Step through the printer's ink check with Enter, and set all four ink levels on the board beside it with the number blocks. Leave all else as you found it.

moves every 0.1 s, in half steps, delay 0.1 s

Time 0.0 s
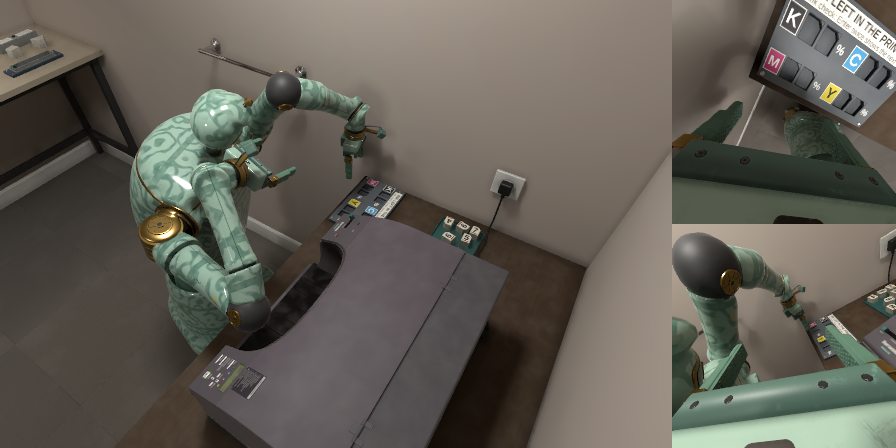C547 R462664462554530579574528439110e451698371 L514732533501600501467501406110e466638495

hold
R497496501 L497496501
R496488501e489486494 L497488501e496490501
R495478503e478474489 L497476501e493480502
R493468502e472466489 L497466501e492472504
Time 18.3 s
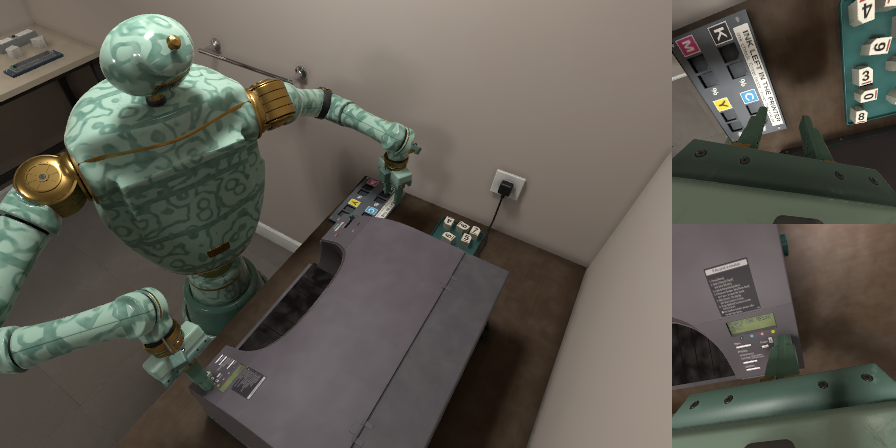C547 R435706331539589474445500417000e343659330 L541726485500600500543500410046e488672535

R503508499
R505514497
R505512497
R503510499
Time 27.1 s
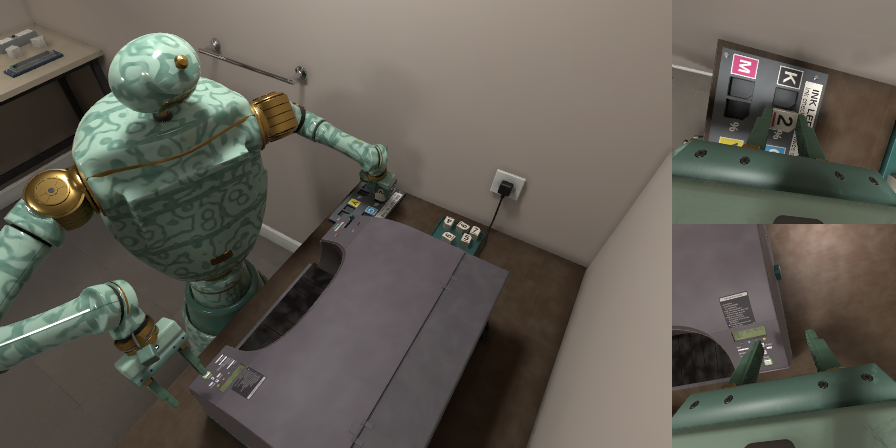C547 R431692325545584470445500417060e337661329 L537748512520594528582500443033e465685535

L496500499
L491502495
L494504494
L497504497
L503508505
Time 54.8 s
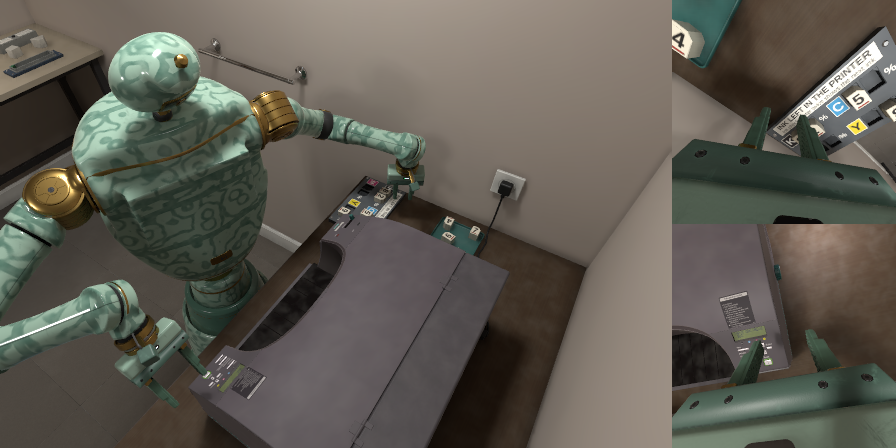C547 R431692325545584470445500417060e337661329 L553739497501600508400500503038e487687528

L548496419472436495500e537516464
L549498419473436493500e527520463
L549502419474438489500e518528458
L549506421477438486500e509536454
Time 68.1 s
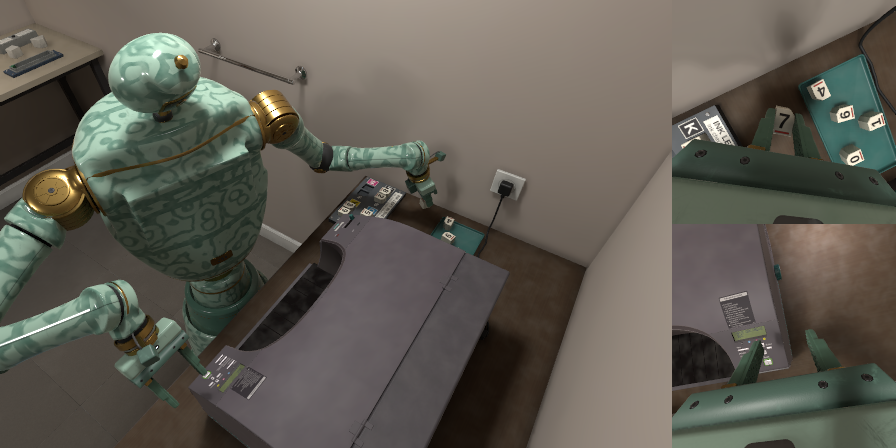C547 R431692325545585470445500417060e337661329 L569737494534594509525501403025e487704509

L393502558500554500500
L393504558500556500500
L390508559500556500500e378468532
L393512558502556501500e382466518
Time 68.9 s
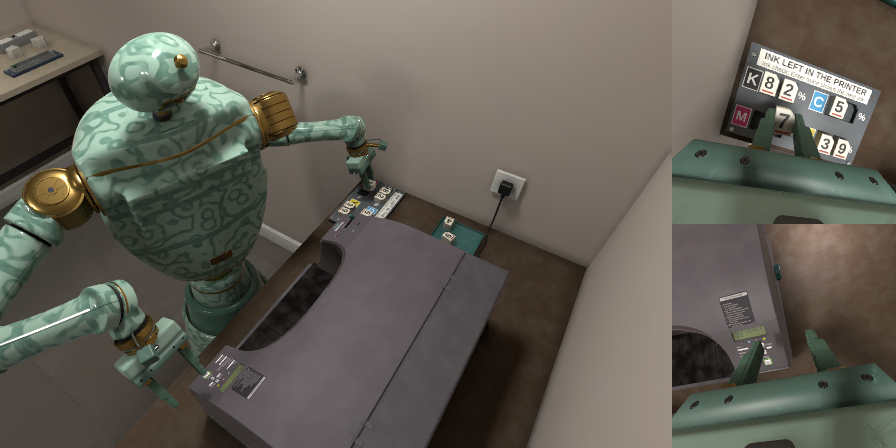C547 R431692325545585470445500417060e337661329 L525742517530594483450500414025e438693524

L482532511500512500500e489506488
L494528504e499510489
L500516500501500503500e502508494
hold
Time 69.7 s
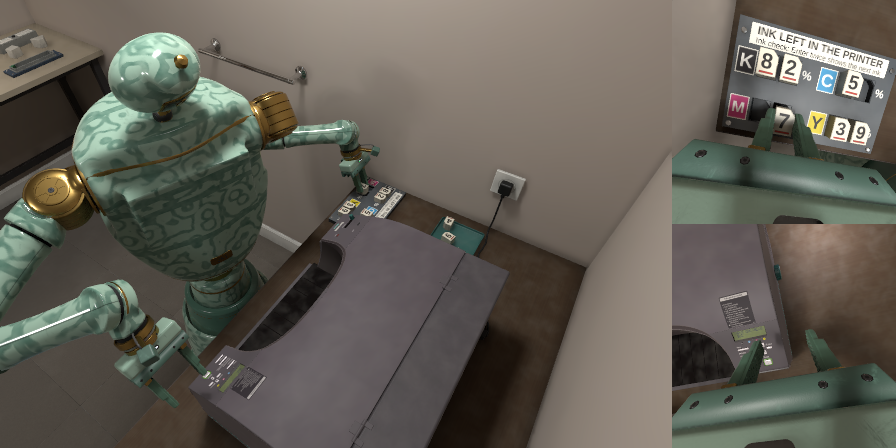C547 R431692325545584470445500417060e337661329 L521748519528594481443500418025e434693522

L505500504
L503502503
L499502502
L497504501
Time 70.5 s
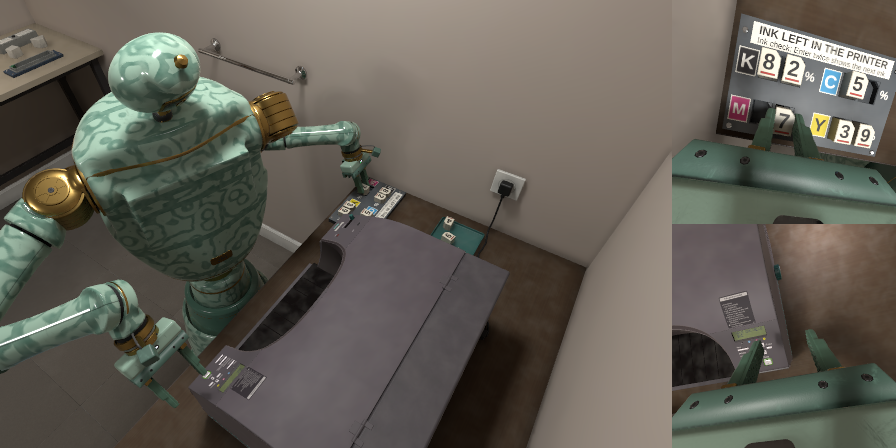C547 R431692325545584470445500417060e337661329 L523750519528594481443500418025e435694522

L497518501
L498518499
hold
hold
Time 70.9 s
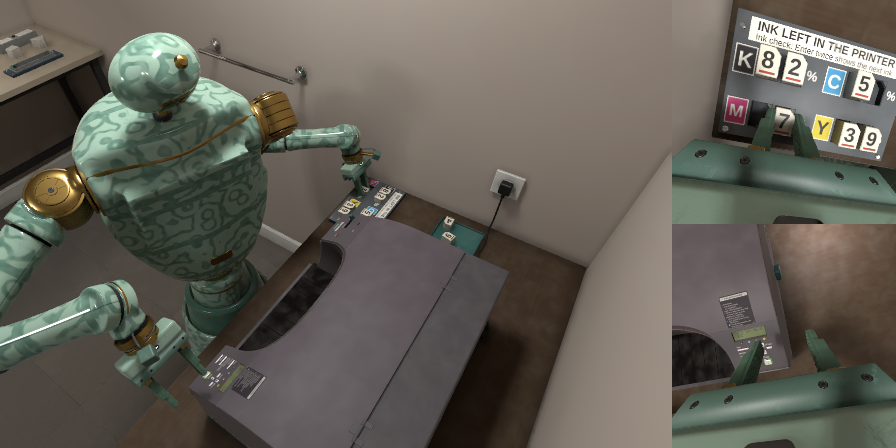C547 R431692325545585470445500417060e337661329 L523752519528594481443500418025e436695521

hold
L500502500500500500510
L500502500500502500509
hold
hold
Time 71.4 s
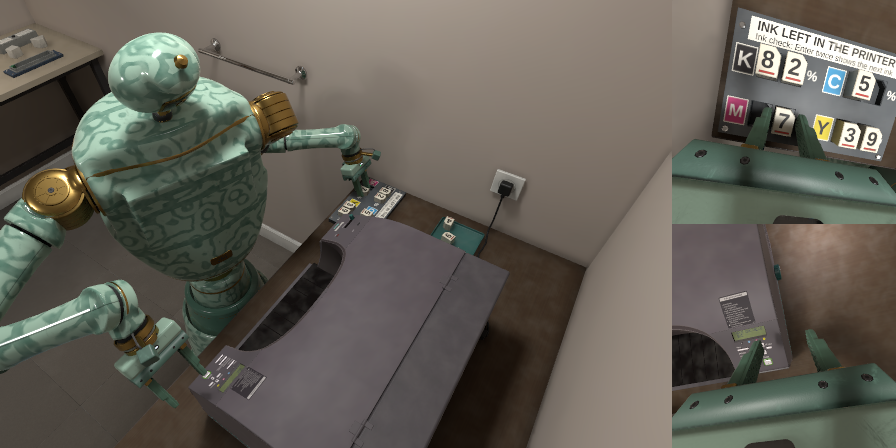C547 R431692325545584470445500417060e337661329 L523753519528594481443500418034e436695521

hold
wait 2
L500482500
L501466496
L506458481500510500500
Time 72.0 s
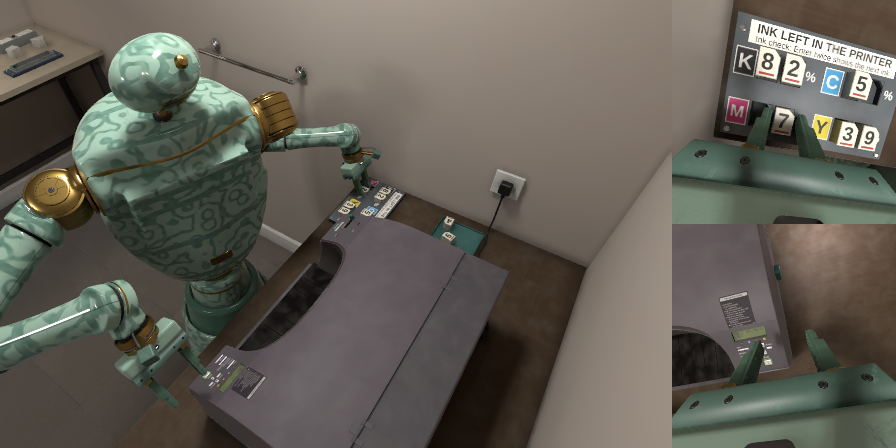C547 R431692325545584470445500417060e337661329 L523750519528594481443500418034e435695521

L516458459502522501500e524486523
L530464434503538503500e551490529
L542470415503550505512e578494532
L549478407503556505500
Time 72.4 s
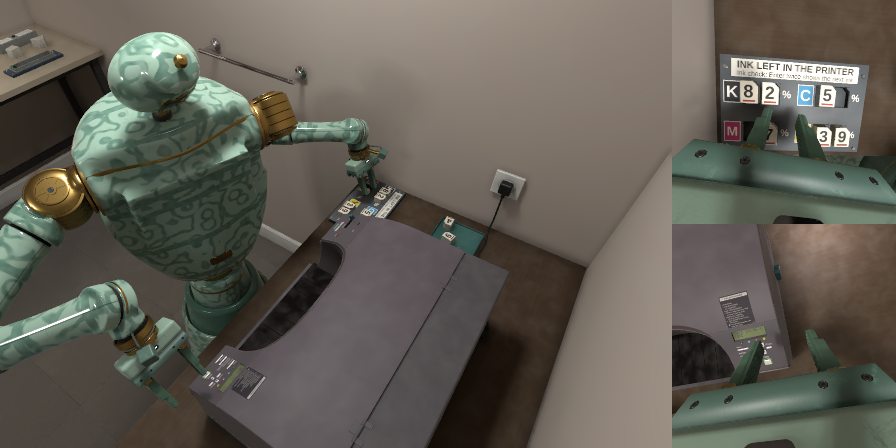C547 R431692325545584470444500417060e337661329 L527742509522595478427501432036e441692526

L555484409503560503500
L561488415504560501500e621494510
L568490421506560502500e627494497
L572492427506562502500e631490484
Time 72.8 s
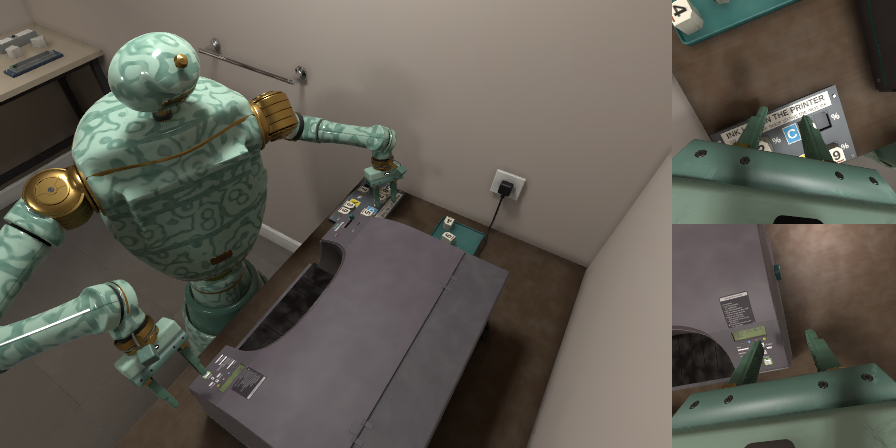C547 R431692325545584470445500417060e337661329 L540739490509596474405500470046e464690531

L577496432504562499500e629486473
L581498440504562499500e622484460
L586500448505562497500e618480448
L593502455505560497500e612478435
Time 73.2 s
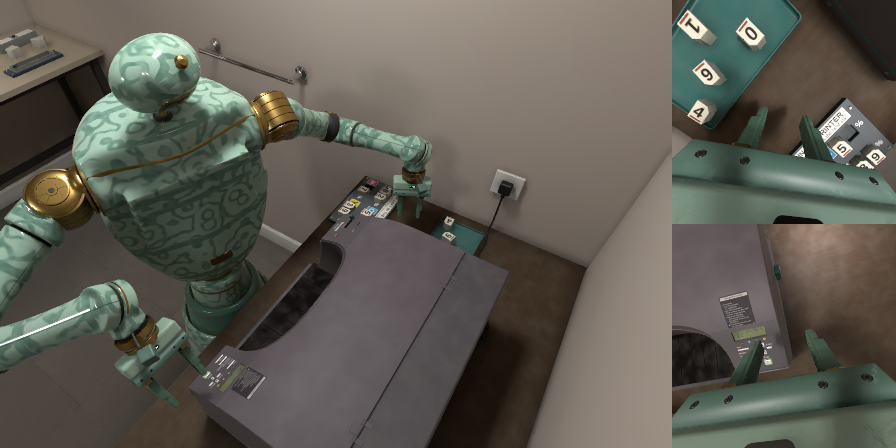C547 R431692325545584470445500417060e337661329 L557738476496597477401500517046e492687526

L595506461505558497500e603480424
L593510472504556495500e588484417
L587514478502552494500e572490410
L569516487502540494500
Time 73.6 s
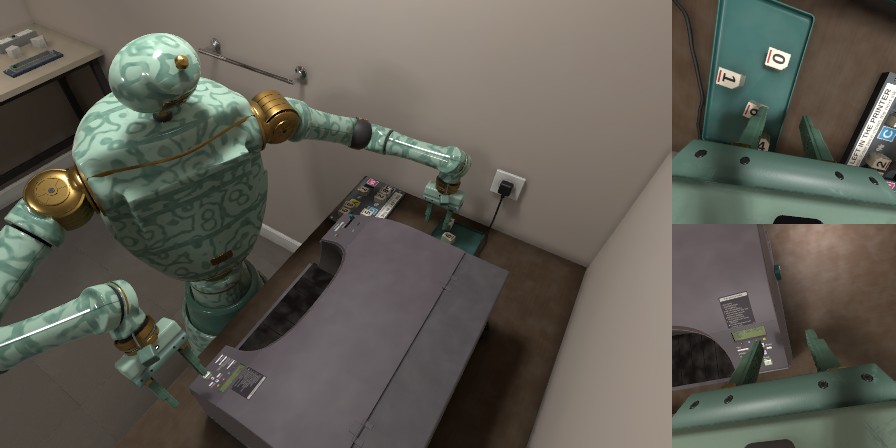C547 R431692325544585470444500417060e337661329 L577740469489598484417500556046e515682510

L549518491501528496500
L528522492501516496500
L515522494501508496500
L505516497501504498500
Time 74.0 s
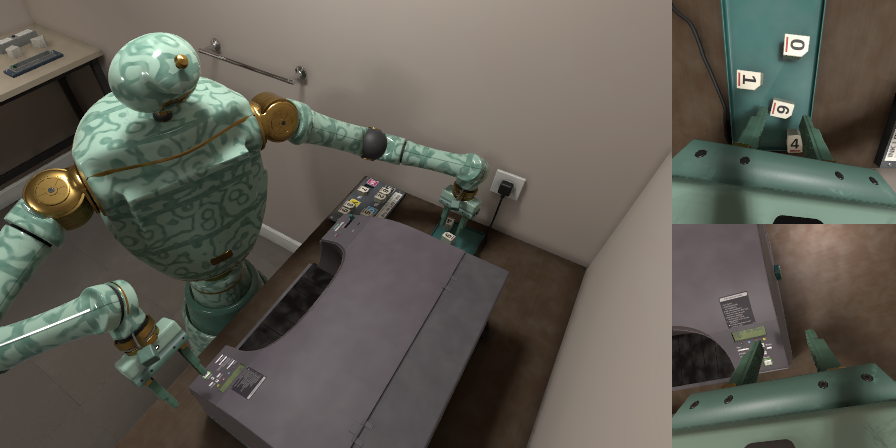C547 R431692325544585470444500417060e337661329 L586743468487598487429500570046e524681495

hold
L498502499
hold
hold
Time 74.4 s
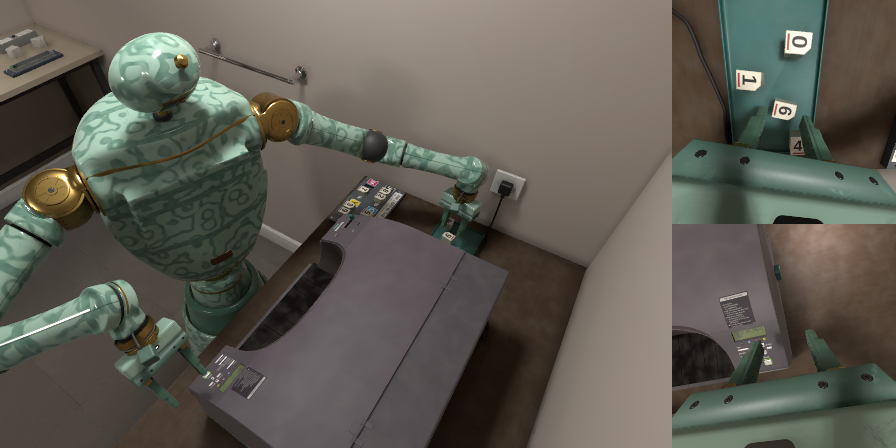C547 R431692325545585470445500417060e337661329 L587745467488599488430500572046e524682493

hold
L494508494
L489516490
L492526493
L496530499
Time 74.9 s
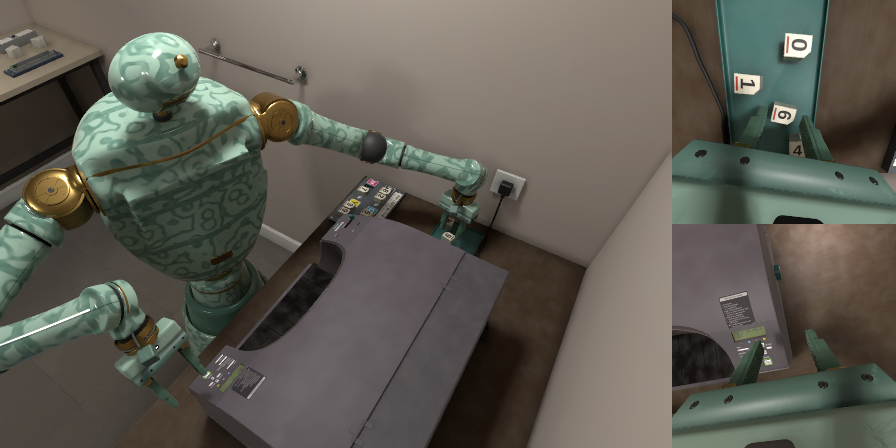C547 R431692325545585470445500417060e337661329 L586747466488599488430500572046e523683493

L498528499
L500520500
hold
hold
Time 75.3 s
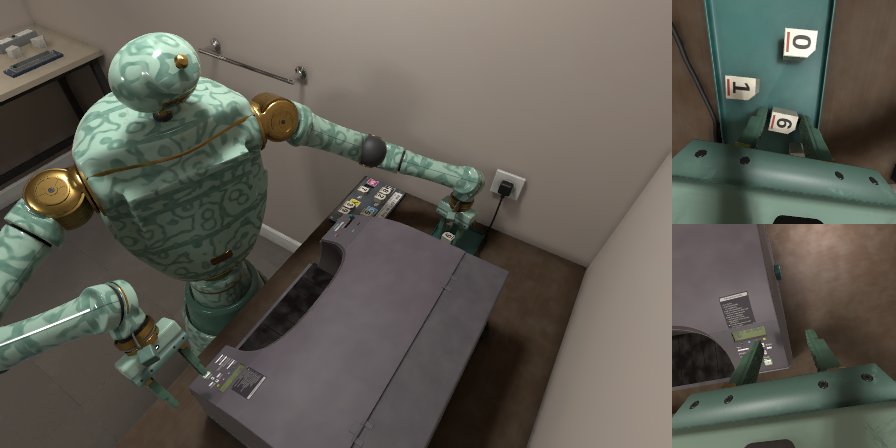C547 R431692325545585470445500417060e337661329 L585753466488598488430500572046e523684491

L500500500
L499500502500500500460
L498500499500500500460
L500500500500500500467
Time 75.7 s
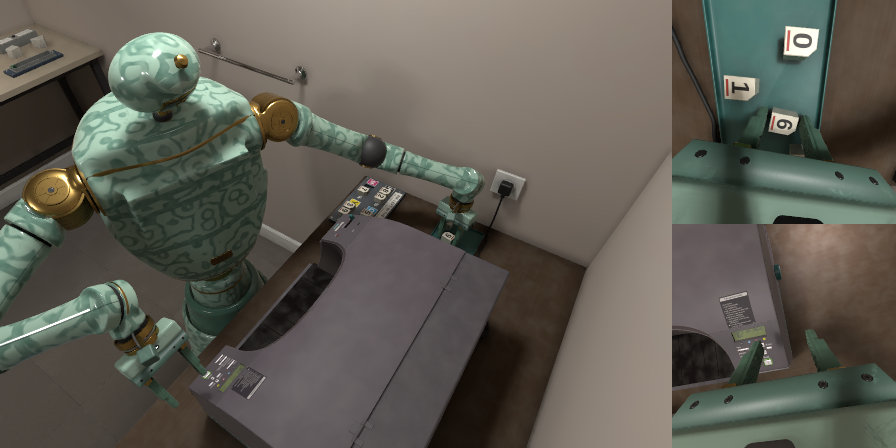C547 R431692325545584470445500417060e337661329 L585753466488598488430500572034e523685491

hold
hold
hold
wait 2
L499482502
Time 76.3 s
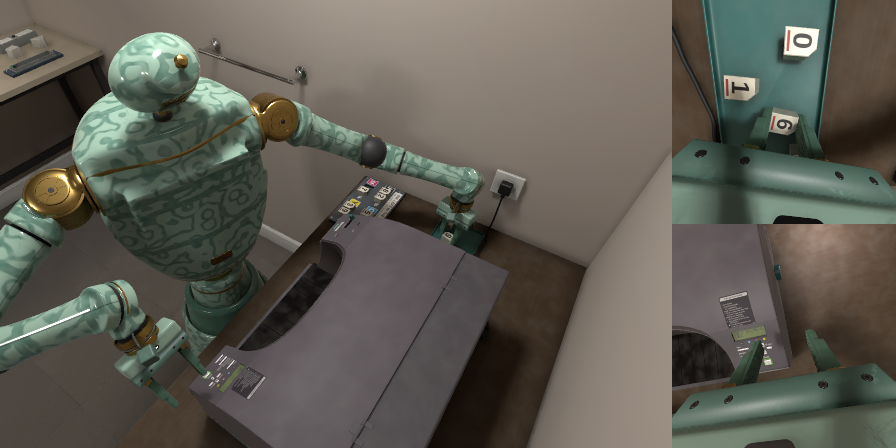C547 R431692325545585470445500417060e337661329 L585753466488599488430500572033e523685491

L497464501500498500500
L490452505499488502500
L478450510499474502500
L462460519499452502500
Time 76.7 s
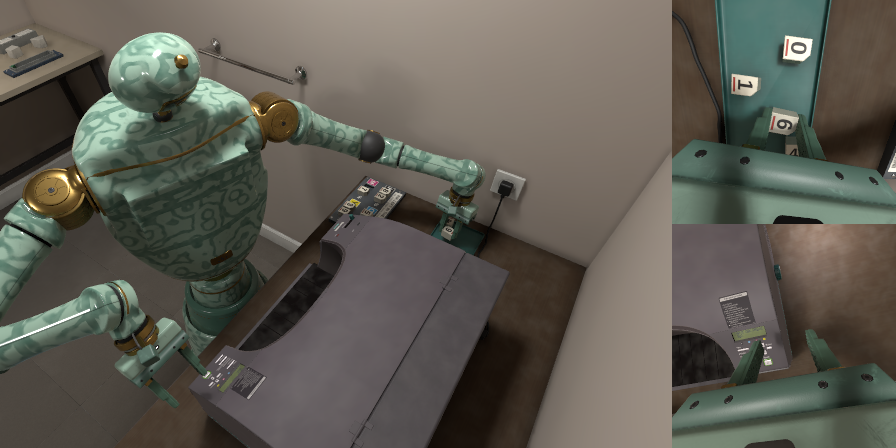C547 R431692325545585470445500417060e337661329 L584746467489599487426500567033e522683495

L449470528499434502500
L441478531499426502500e441500584
L441484533499424502500e435506571
L442488536499422502500e431510562
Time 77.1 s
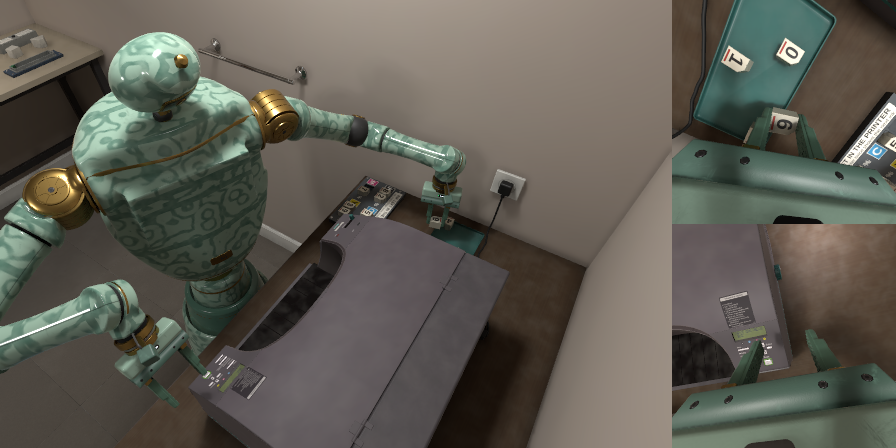C547 R431692325545585470445500417060e337661329 L573740472496599483403501525033e513682513

L443490538499422502500e432508554
L446494541499422502500e430508547
L448496542499422502500e430508540
L448496544499422502500e430508534
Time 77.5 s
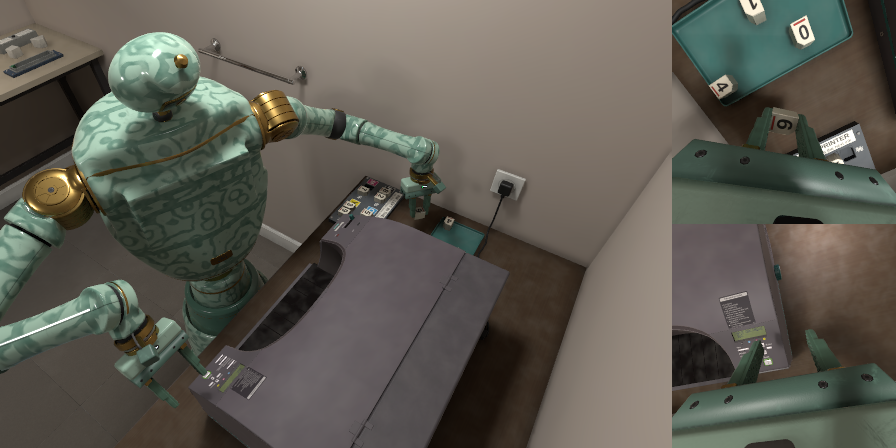C547 R431692325545584470445500417060e337661329 L563738479505598483403501475033e497684525

L449496546501422503500e429504530
L451498547501422503500e433502524
L452500550500424500500e434502521
L454502552500424500500e434502516
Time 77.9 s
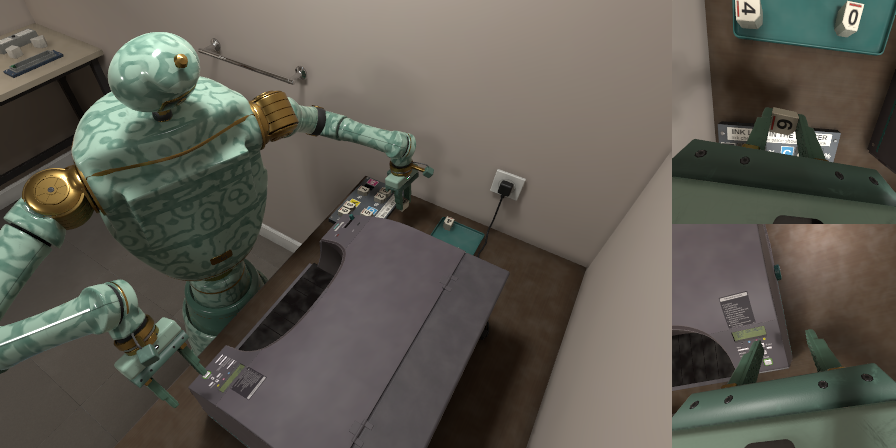C547 R431692325545584470445500417060e337661329 L552738488513599489433500426033e482685531

L455502553499422502500e437502511
L457502555499422502500e443502507
L459504556500422500500e446500505
L460504558500424500500e449500502
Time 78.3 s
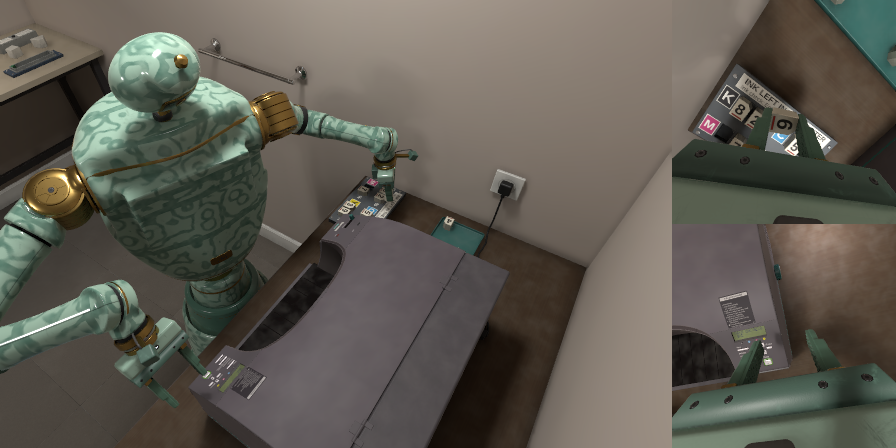C547 R431692325545585470445500417060e337661329 L541738501517598498492500400033e468686534

L461506561500424500500e452500499
L462508563499424502500e457502496
L464510564499424502500
L467514563502428501500
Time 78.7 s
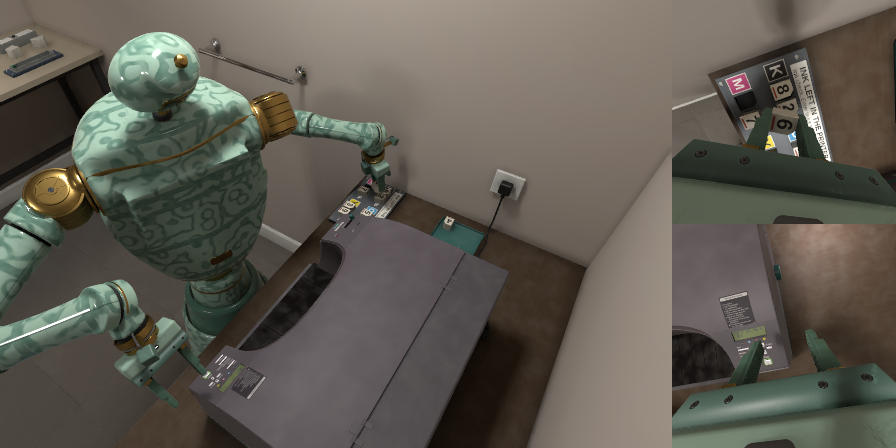C547 R431692325545584470445500417060e337661329 L533740514515599508547500412033e457686534

L471518558502434501500
L479524546500450500500
L486528529500468500500
L493528515500484500500
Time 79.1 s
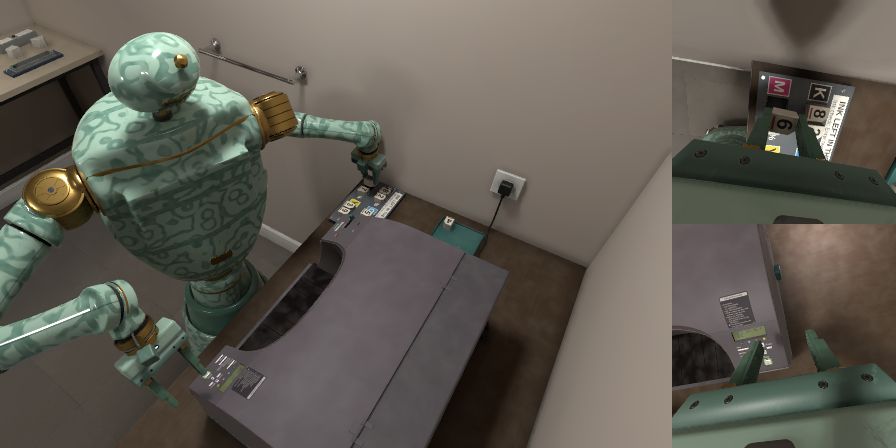C547 R431692325545584470445500417060e337661329 L527744525510599514580500440033e451687533

L497526503e496518486
L500514500e497514489
L500504500
hold
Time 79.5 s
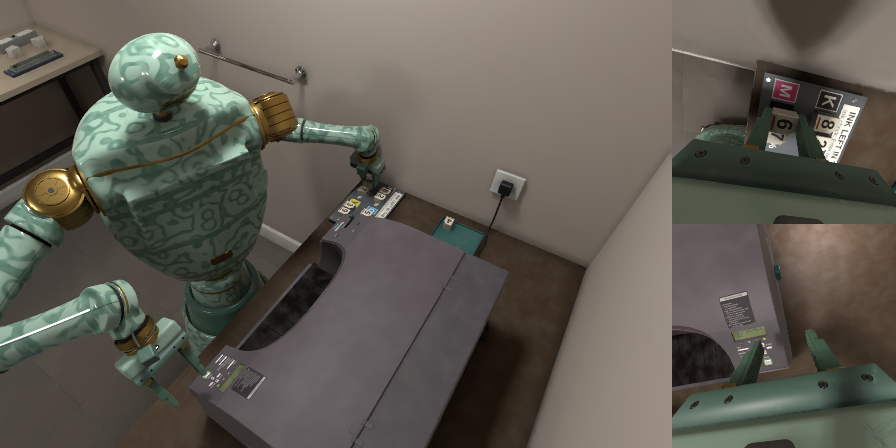C547 R431692325545584470445500417060e337661329 L527748526510599514582500443033e450690530

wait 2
L498500506
L498500512500502500500
L498500508
L499502502
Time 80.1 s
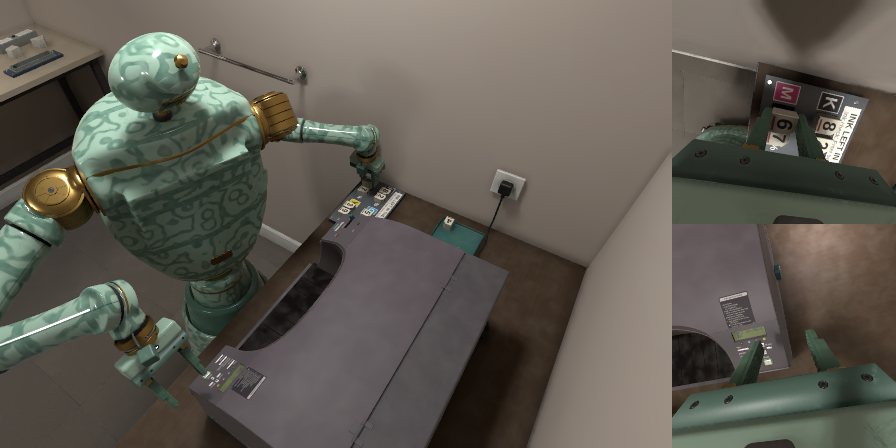C547 R431692325545585470445500417060e337661329 L527749527510599514582500443033e450690530

L499506497
L500506500
L501508504
L502510507
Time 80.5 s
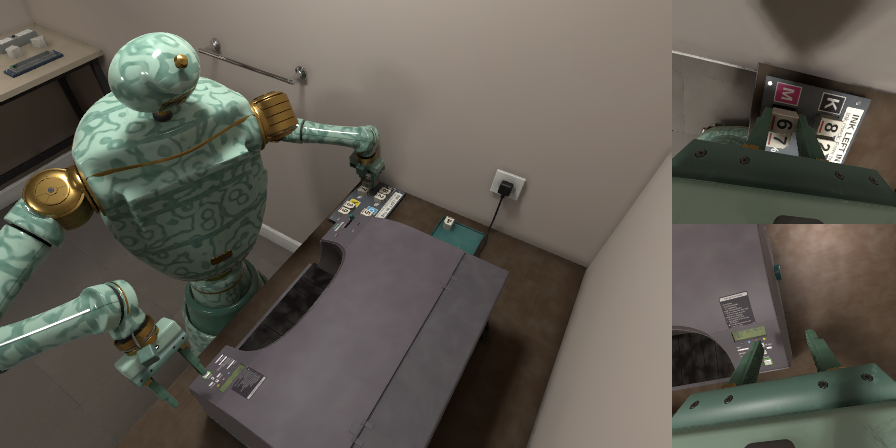C547 R431692325545585470445500417060e337661329 L527750528510599514582500442033e449690530

L501514503
L501516498
L501514498
L498504499
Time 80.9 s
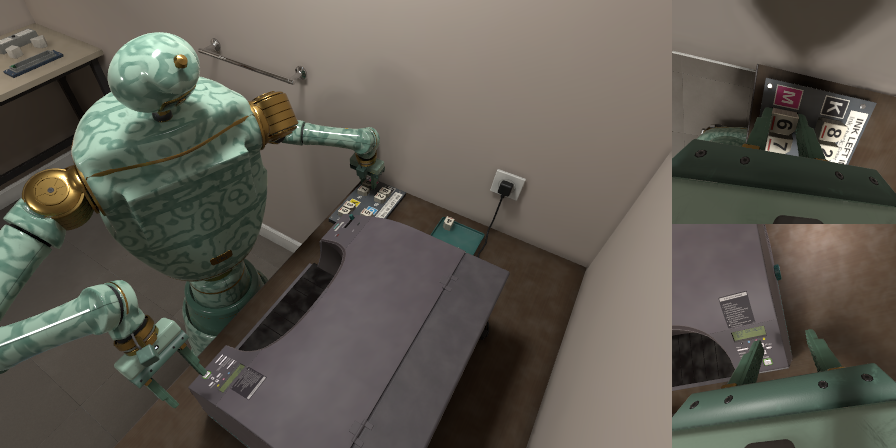C547 R431692325545584470445500417060e337661329 L527753528510599514582500442033e450691529

hold
hold
L500502500500500500510
L500502500500500500509
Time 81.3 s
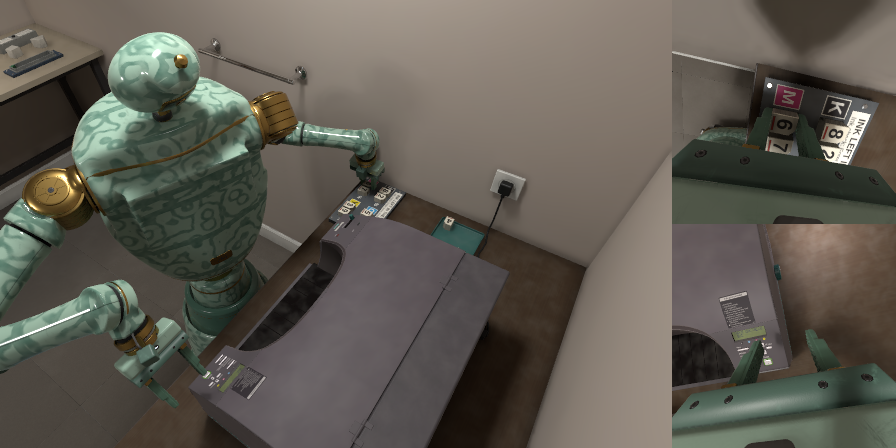C547 R431692325545584470445500417060e337661329 L527753528510599514582500442033e449692529

hold
hold
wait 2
L500484500
L503466499500502500500
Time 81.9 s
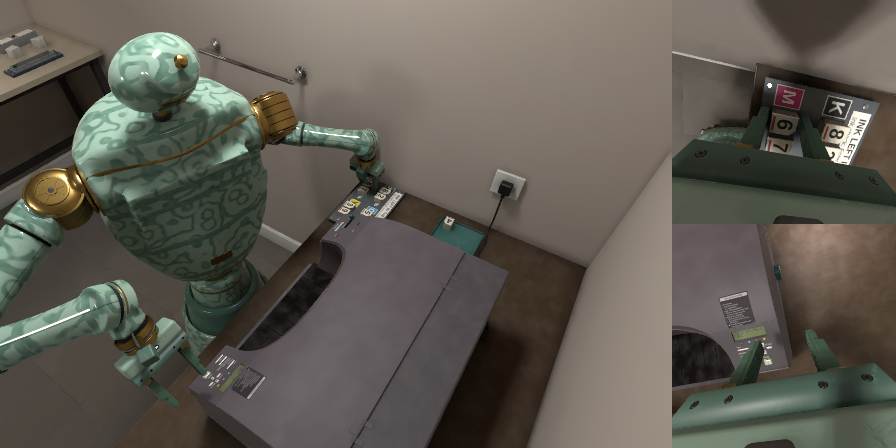C547 R431692325545584470445500417060e337661329 L527753528510599514582500442042e449692529

L516456489500510500500
L533456475499522502500
L555462459499538502500
L574470446497552501504e577494508
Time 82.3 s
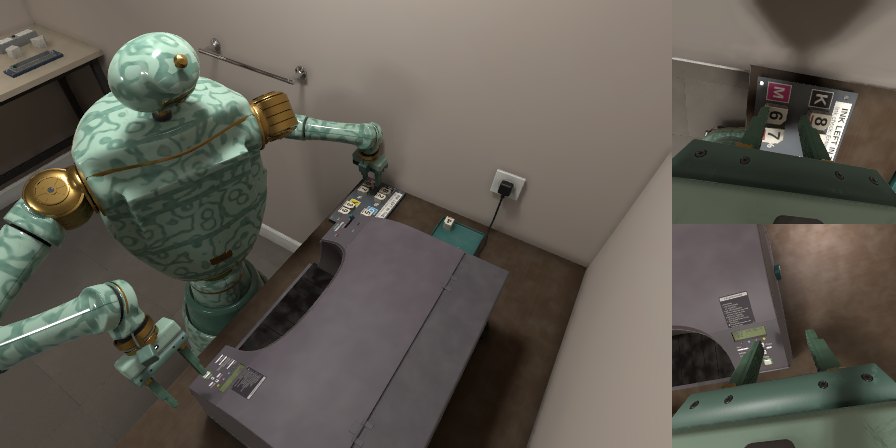C547 R431692325545584470445500417060e337661329 L530745525511599513577500436042e453688533

L583480439497558503500e589498499
L584486435497560503500e594496495
L584490435497560503500e595494487
L586492436499560502500e595494479
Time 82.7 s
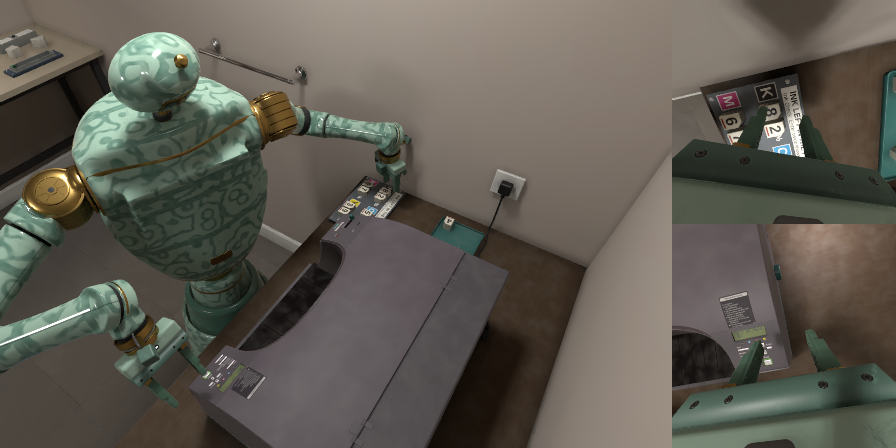C547 R431692325545584470445500417060e337661329 L547740513513599507545501410046e472686533

L586494436499560502500e596494470
L584500435499558504500
L584504435499558502500
L584506437499560502500
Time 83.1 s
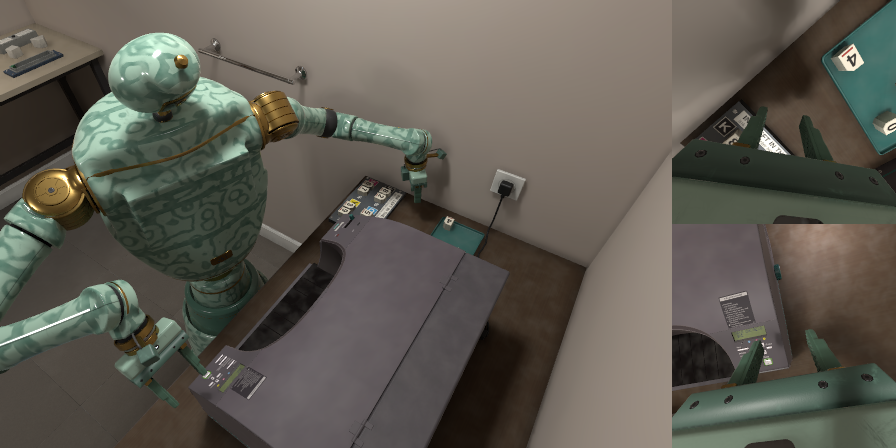C547 R431692325545584470445500417060e337661329 L566740499511599501501501400046e493685527

L579510439499556502500
L572514446499550502500e572494435
L556516457500540500500e553500441
L537518470500528500500
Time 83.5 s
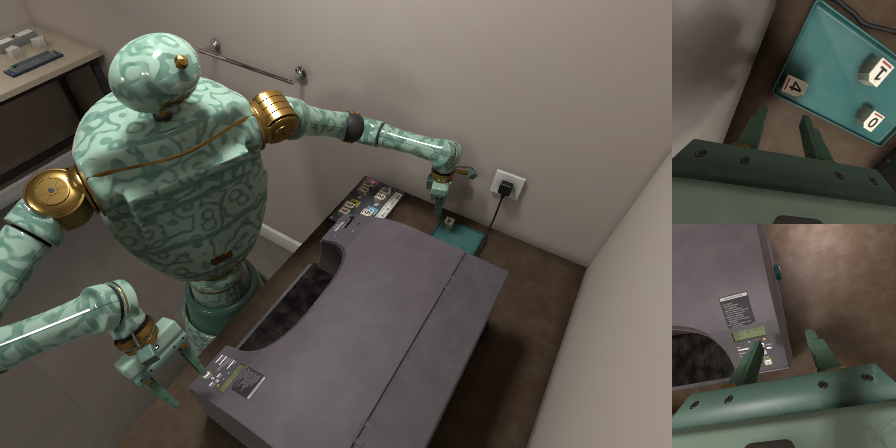C547 R431692325545584470444500417060e337661329 L583742487508600497461500408046e511682515

L521522482498516499500
L509522490499508497500
L503514497501502498500
hold
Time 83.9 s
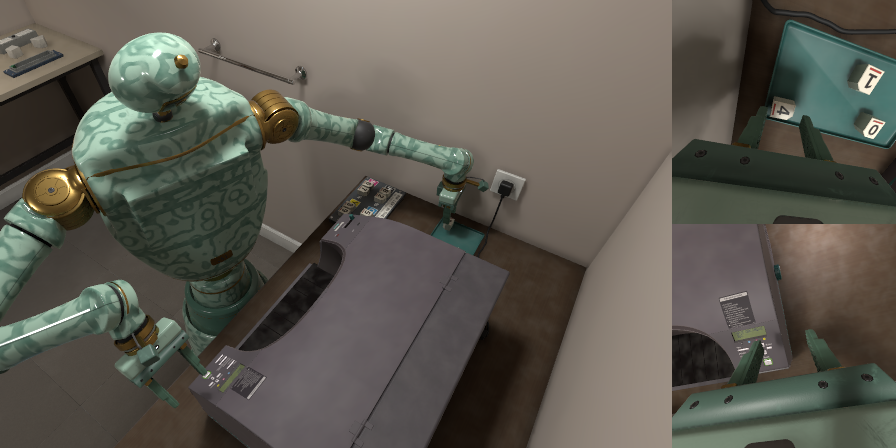C547 R431692325545584470445500417060e337661329 L589745482507600496448500415046e516683508

hold
hold
hold
L503514499498502499500
L506528500
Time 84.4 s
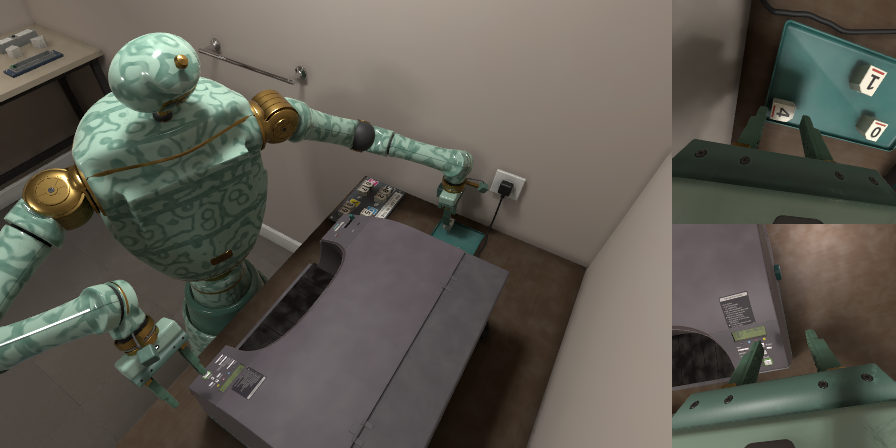C547 R431692325545585470445500417060e337661329 L589746482507600496448501415046e516683507

L504532499
L502528501
L500516500
L500504500500502500500
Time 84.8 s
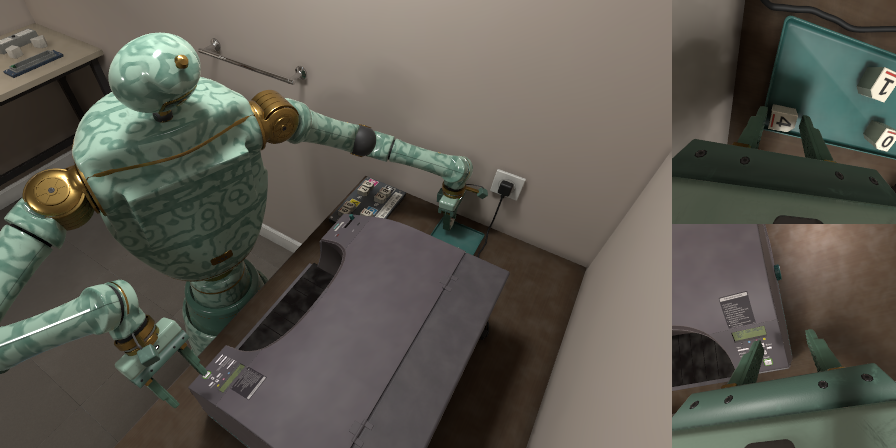C547 R431692325545585470445500417060e337661329 L590752482507600495447500415046e517685504

hold
L499498502500500500460
L497500501500500500460
L500500500500500500467
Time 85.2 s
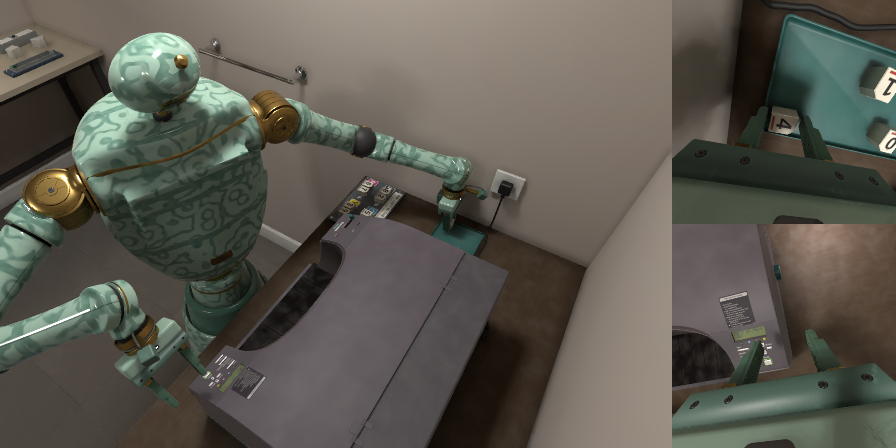C547 R431692325545585470445500417060e337661329 L590753482507600495446500416033e517685504

hold
hold
hold
L499482502
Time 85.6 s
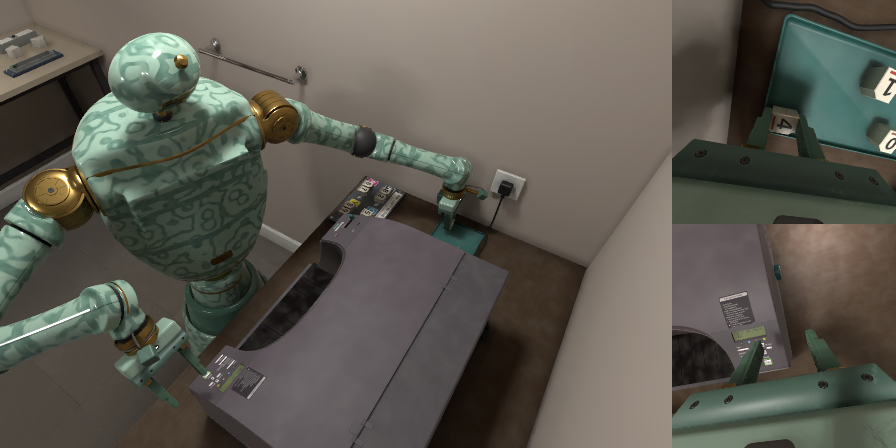C547 R431692325545585470445500417060e337661329 L590753482507600495446500416033e517685503

L497464501500498500500
L487450502500492500500
L470446503500482500500
L440456504499464502500
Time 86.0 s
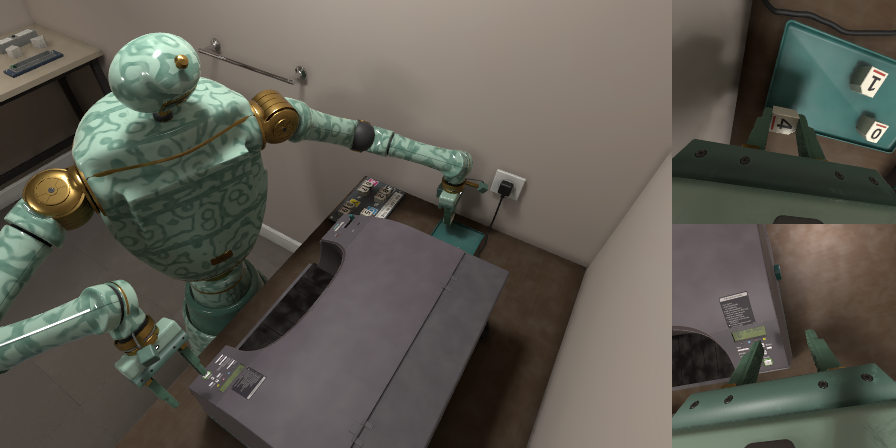C547 R431692325545585470445500417060e337661329 L588746482508600496450500413033e516683508

L414466506499448502500
L399476507499440502500e431508562
L395484506499436504500
L393492507499434504500
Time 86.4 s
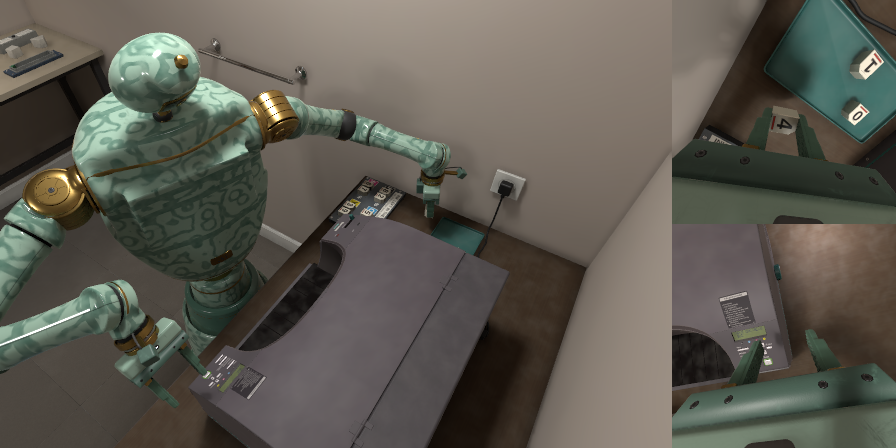C547 R431692325545585470445500417060e337661329 L570739483510600499486500401033e505682521

L393496507499436502500
L394500508499436502500
L395502506499434504500e431502530
L395508506501434504500e429506525
